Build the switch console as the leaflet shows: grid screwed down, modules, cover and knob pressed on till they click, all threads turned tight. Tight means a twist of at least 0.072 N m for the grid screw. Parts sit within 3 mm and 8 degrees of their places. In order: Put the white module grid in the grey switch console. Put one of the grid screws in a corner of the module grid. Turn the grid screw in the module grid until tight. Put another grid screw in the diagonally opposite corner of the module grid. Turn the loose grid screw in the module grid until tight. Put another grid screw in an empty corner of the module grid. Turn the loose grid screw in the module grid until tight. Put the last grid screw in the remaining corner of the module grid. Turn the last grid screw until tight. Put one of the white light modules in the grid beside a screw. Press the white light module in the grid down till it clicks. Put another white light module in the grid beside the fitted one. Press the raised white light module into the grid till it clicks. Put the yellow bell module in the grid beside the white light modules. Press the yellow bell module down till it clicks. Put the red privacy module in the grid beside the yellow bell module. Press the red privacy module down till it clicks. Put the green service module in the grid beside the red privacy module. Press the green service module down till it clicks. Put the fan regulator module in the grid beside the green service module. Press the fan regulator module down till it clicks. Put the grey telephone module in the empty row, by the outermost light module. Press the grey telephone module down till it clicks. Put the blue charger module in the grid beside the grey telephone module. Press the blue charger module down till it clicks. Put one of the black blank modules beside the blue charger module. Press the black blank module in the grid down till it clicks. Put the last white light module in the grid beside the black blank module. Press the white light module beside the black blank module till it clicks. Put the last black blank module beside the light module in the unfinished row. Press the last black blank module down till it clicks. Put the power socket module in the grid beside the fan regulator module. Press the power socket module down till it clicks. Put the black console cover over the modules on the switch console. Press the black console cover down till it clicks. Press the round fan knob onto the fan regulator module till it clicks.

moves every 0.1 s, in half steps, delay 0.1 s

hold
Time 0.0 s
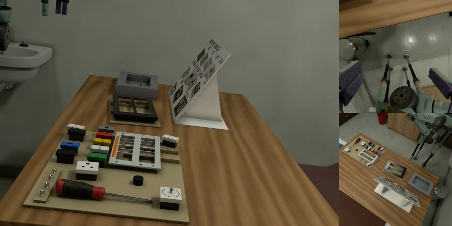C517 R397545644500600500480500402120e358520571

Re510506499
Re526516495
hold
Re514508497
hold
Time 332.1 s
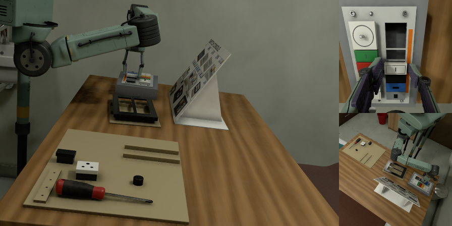C517 R473597688500600500400500498051e484542598

R500490500
R501484502
R499484503
R498492501
R500496500
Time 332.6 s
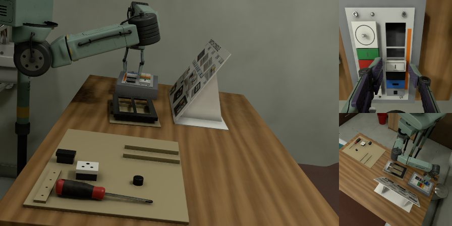C517 R473594688500600500400500498051e484541599

hold
R502500499500500500469
hold
hold
hold
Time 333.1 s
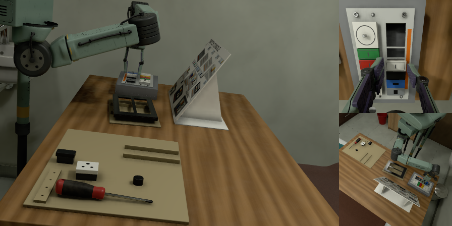C517 R473594688500600500400500498039e484541599

hold
hold
hold
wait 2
R500506500
R500514500
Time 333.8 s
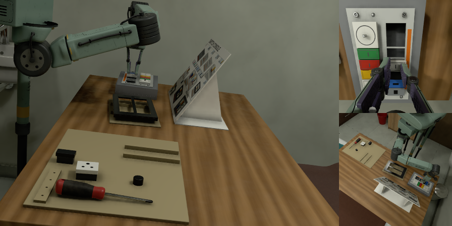C517 R473594688500600500400500498020e484541599

R500520500
R500520500
R500524500
R500524500
R500518500
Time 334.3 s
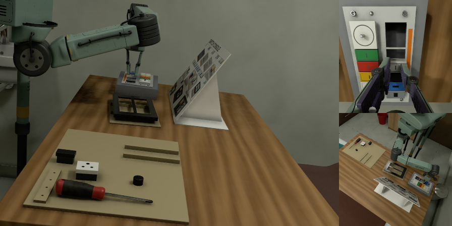C517 R473597688500600500400500498020e484542599

hold
hold
R500500500
R501480496498500501538
R501452478
R503436453
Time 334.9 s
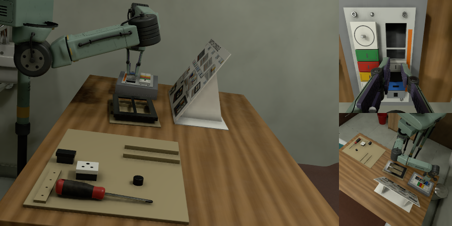C517 R473592687500600500400500498027e484540597

R506450418
R508472389
R509488372
R508496370e507508373
R508500368
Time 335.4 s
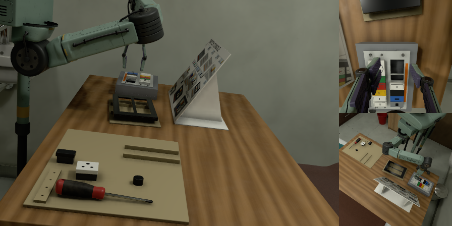C517 R475585659501600501400501498058e486536570

R508502370
R506500371
R504500372
R502500370
R503502368
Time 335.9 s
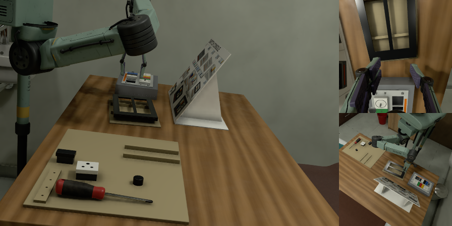C517 R476585625501600501400501498058e479541536

R502500370e430514378
R499500369e414510379
R497500368e394498384
R497502368e383500392
R495500368e368492406
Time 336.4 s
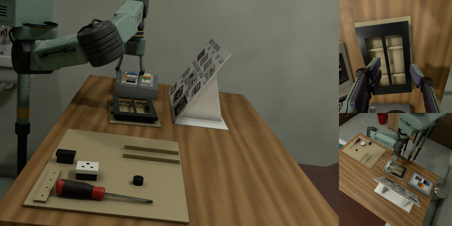C517 R476585591501600501400501498058e455544505

R494500371e363494420
R492500372498498501500e363502435
R490500368e355498448
R487500371e361498465
R485500370e363502475
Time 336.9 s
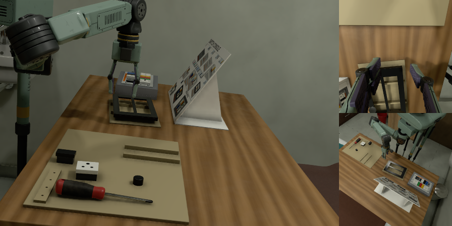C517 R473585557500600500400500497058e418544488

R482500373e370494492
R479500372e378492502
R477498371e386488512
R472500374e401498515
R467500374498500501500e408492521
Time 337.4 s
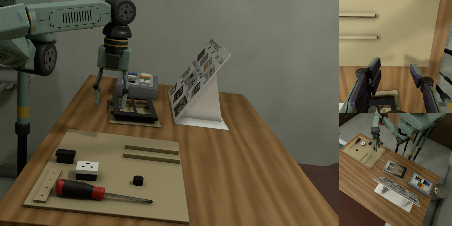C517 R467585523500600501400500497058e386544488

R462500378e422504518
R458504377e429504520
R453512383e433498525
R452520396e442504522
R454530416e456522513
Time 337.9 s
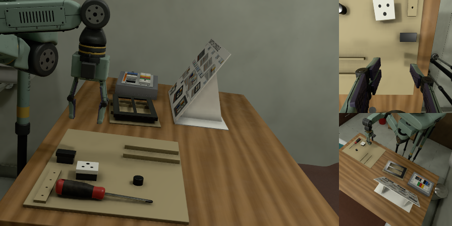C517 R455587493500600501400500497058e367545494

R468540443
R479548463
R490540484
R497528497
R500512500
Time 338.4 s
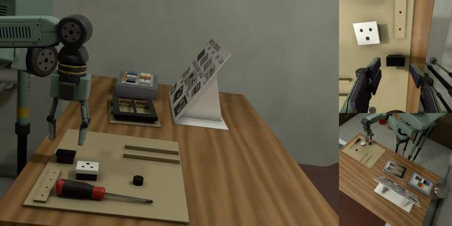C517 R450597484500600500400500497058e362551495

R500504500
hold
hold
R500510500
R502518499
R502524499
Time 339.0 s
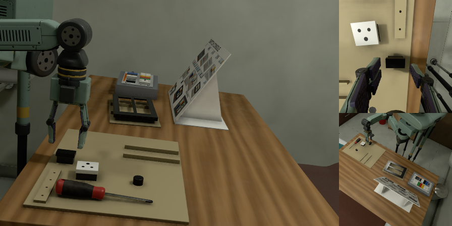C517 R450599484500600500400500497058e362552494

R501522502
R498520501
R500516500
hold
R500502500
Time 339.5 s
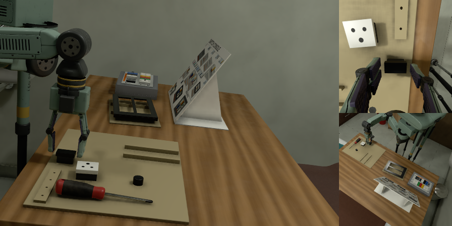C517 R450604484500600500400500497058e361555494

R500500500500500500475
hold
R500500500
hold
hold
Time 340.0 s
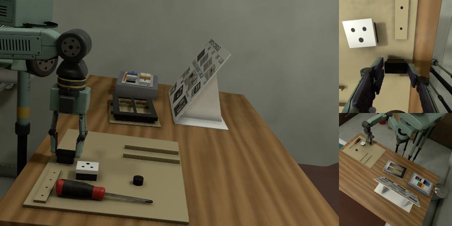C517 R450604484500600500400500497045e361555494

hold
hold
hold
hold
hold
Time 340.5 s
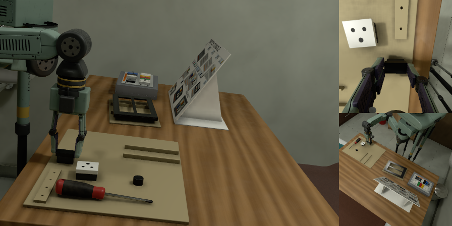C517 R450604484500600500400500497044e361555494

R500482500
R501460502
R504434507
R513422519
R531424546
